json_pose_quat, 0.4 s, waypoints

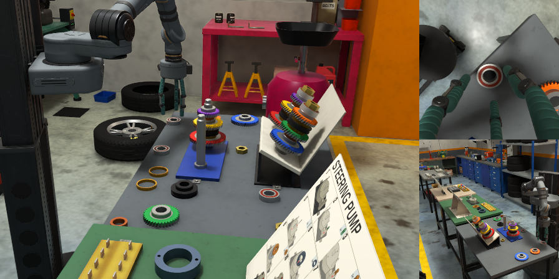R 410 257 15, 0 -1 -100, 35 94 -1, 70. Base. Camera 216 -1430 583, 18 91 -38, 98 -19 2
{"arm": {"position": [0.410, 0.257, 0.015], "rotation": [0.000, -0.176, -0.984, 0.004], "gripper": 0.070}, "base": [0.000, 0.000, 0.000]}

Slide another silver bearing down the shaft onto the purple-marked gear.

{"arm": {"position": [0.410, 0.262, -0.019], "rotation": [0.000, -0.176, -0.984, 0.001]}}
